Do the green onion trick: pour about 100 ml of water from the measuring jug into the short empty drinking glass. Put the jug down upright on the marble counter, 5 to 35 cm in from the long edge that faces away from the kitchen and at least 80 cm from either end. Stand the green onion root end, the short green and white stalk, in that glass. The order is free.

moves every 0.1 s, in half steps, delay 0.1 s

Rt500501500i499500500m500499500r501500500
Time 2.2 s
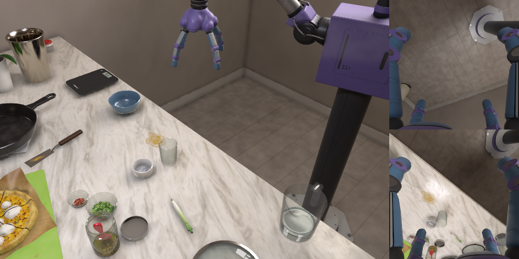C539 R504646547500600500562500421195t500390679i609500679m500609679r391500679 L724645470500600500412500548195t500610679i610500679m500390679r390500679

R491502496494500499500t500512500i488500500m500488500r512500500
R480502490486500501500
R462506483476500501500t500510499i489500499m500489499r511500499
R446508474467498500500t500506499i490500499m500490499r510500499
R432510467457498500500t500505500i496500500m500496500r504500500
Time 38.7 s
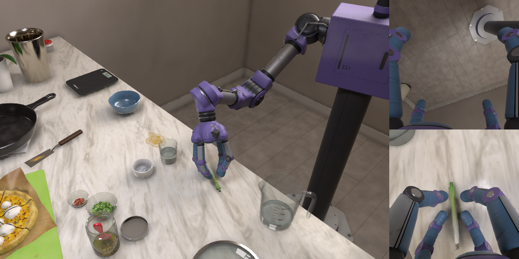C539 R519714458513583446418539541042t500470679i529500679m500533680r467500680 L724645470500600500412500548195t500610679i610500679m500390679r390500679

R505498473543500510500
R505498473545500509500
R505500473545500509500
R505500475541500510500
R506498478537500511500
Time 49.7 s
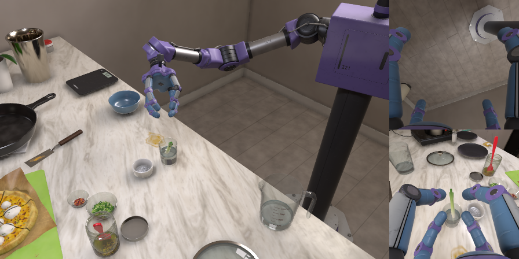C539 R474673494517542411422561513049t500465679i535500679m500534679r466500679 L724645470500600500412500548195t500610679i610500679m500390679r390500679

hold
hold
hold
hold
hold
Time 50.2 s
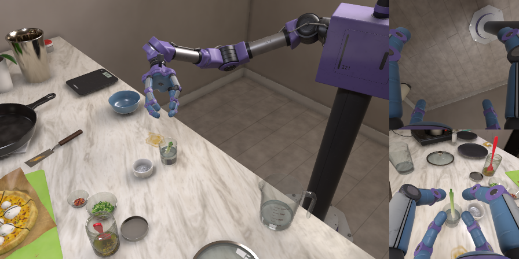C539 R474673494517542411422561513049t500465679i535500679m500534679r466500679 L724645470500600500412500548195t500610679i610500679m500390679r390500679

hold
hold
hold
hold
hold
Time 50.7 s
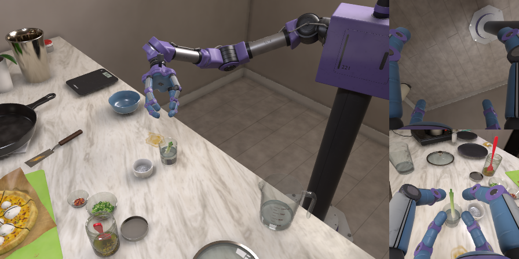C539 R474673494517542411422561513049t500465679i535500679m500534679r466500679 L724645470500600500412500548195t500610679i610500679m500390679r390500679

done
